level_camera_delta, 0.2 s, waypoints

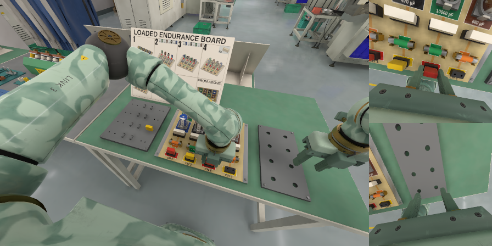R 374 393 170, 0 100 0, 95 0 -30, 49. L 92 459 208, 0 100 0, 96 0 -29, 35. Base. Head 17 50. Camera 496, 0 76 65, 100 0 0

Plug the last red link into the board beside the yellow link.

R500500500 L500500500500500500465 B500500500
